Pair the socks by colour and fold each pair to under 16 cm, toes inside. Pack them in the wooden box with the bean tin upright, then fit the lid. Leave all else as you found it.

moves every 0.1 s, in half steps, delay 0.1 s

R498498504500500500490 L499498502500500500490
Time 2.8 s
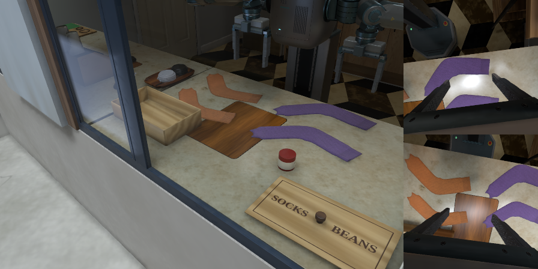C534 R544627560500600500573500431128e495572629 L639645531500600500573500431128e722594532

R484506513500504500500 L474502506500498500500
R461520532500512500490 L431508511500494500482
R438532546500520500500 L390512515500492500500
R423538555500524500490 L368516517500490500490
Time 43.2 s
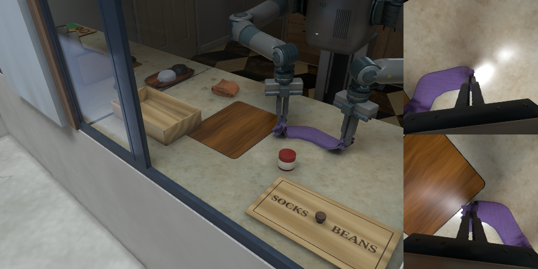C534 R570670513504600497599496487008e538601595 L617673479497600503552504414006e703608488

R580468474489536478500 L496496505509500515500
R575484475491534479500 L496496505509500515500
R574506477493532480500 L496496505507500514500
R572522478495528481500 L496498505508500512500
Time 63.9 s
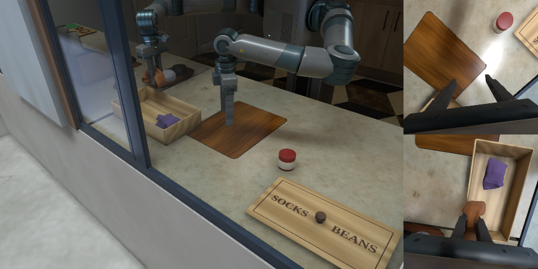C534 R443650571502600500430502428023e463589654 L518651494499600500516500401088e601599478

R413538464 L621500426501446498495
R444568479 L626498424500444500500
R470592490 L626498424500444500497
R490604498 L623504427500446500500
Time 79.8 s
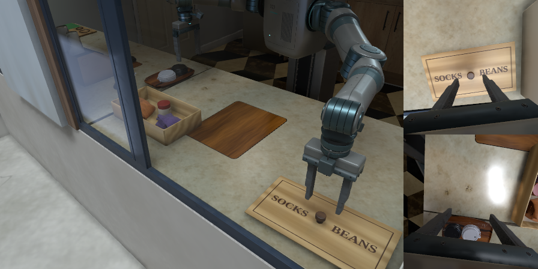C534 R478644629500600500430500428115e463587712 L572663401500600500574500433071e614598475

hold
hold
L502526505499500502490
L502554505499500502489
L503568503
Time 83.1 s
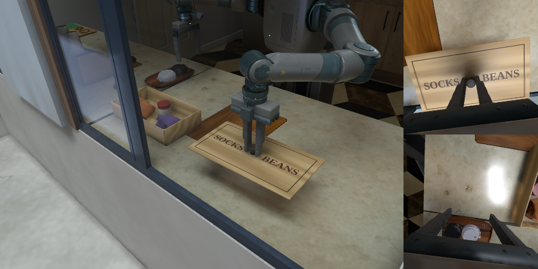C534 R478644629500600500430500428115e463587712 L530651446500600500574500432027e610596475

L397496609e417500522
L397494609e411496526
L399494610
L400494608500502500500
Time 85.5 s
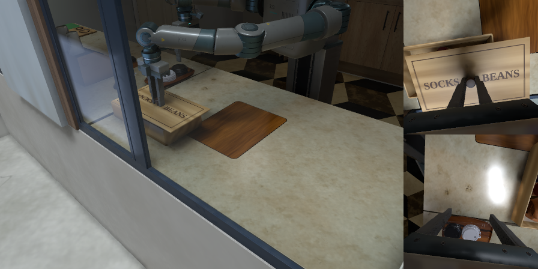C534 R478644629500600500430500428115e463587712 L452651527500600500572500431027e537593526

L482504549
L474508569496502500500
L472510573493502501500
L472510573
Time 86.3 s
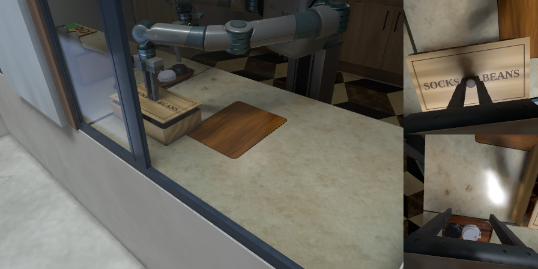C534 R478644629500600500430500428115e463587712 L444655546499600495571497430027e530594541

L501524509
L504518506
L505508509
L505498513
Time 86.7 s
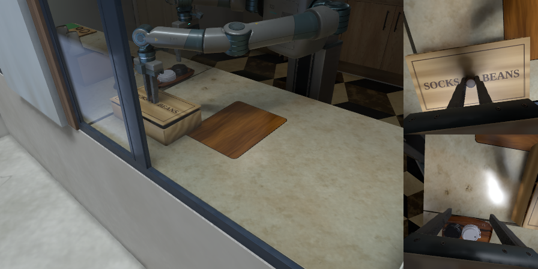C534 R478644629500600500430500428115e463587712 L443659548499600495571497430027e529596543

L505496513
L505498509502500501500
L505502504504500500500
L504506502
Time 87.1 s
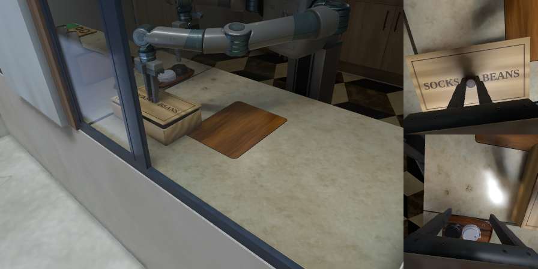C534 R478644629500600500430500428115e463587712 L443659549499600495571497430027e529597543

L504506502505500498500
L504506502504500500500
L504506502506500500500
L504506500504500500500
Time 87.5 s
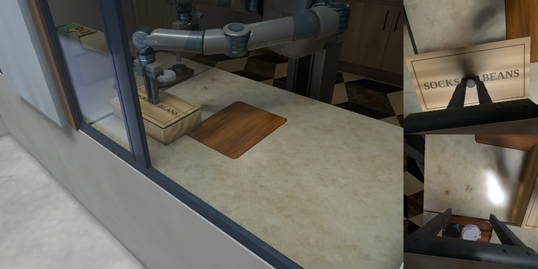C534 R478644629500600500430500428115e463587712 L443661549500600498571499430027e529598544

L504506500
hold
L504502500
hold
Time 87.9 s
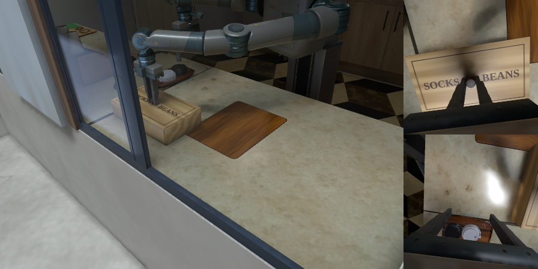C534 R478644629500600500430500428115e463587712 L443662549500600500571500430027e529598545

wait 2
L504500500500500500506
hold
L504500500500500500510
L504498500500500500508
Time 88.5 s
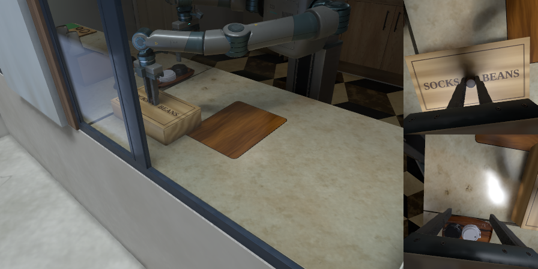C534 R478644629500600500430500428115e463587712 L443662549500600500571500430027e528598545

L507496499500500500510
L507494499
L507494499500500500511
hold
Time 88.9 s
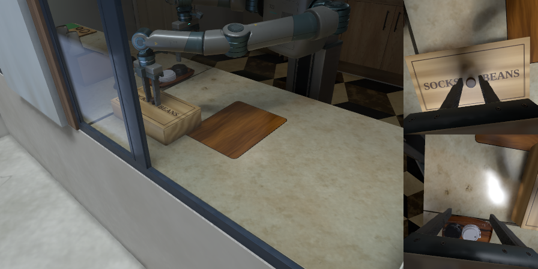C534 R478644629500600500430500428115e463587712 L443662549500600500571500430047e528598545

L504496500500500500512
L504494502
L504488500
L506454500
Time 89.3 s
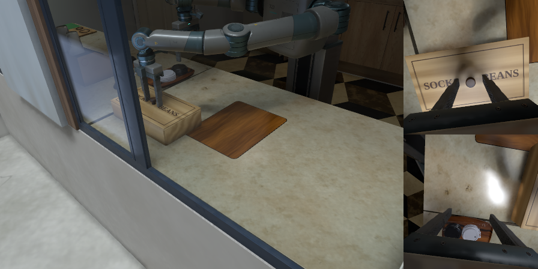C534 R478644629500600500430500428115e463587712 L443661549500600500571500430070e528598545

Re501502498 L513418501e502452494
L532402507
L556412510
L582434516
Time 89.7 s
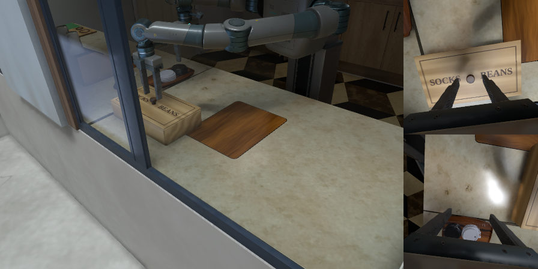C534 R478644629500600500430500428115e463587712 L444651549500600500571500430070e529592543

L601450518
L615458521e565500395
L625462523e564482403
L630460525e569456410
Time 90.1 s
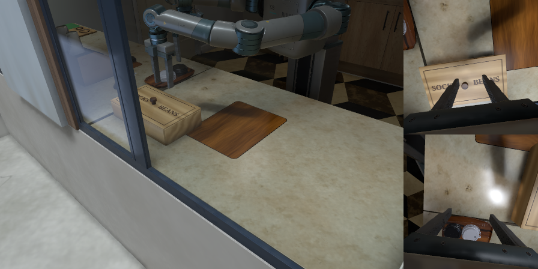C534 R478644629500600500430500428115e463587712 L458642552499600499571500430070e538591525

L632462526e567450421
L608470521
L568482513
hold
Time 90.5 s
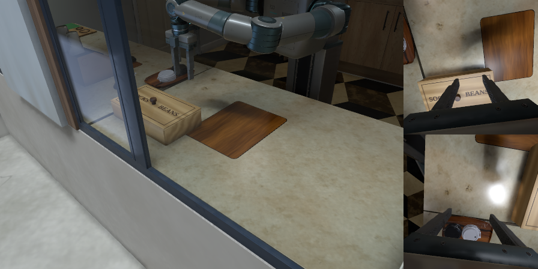C534 R478644629500600500430500428115e463587712 L480635556499600499571500430070e551583509

hold
hold
L504498502500500500500
hold
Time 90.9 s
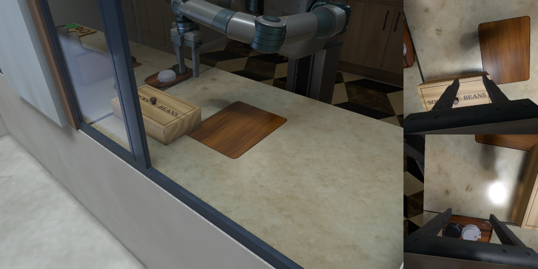C534 R478644629500600500430500428115e463587712 L482635557500600500571500430070e551583509

hold
hold
hold
hold
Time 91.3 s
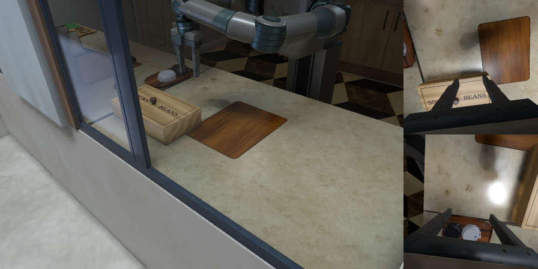C534 R478644629500600500430500428115e463587712 L482635557500600500571500430070e551583509

hold
hold
hold
hold
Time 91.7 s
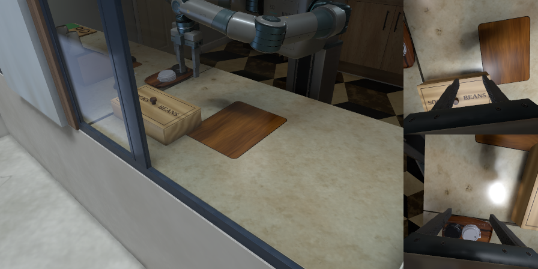C534 R478644629500600500430500428115e463587712 L482635557500600500571500430070e551583509

hold
hold
hold
hold
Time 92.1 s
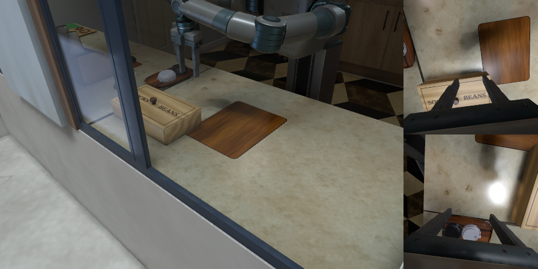C534 R478644629500600500430500428115e463587712 L482635557500600500571500430070e551583509

done
